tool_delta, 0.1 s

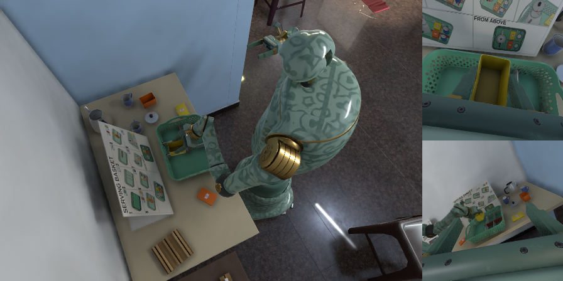R 215 979 967, -92 7 -38, -34 34 88, 110. L -168 1176 546, -69 69 -19, -25 1 97, 52. Base. Camera 1310, 0 90 44, 100 0 0

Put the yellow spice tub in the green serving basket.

R500500500500500500500 L495536512505500494495
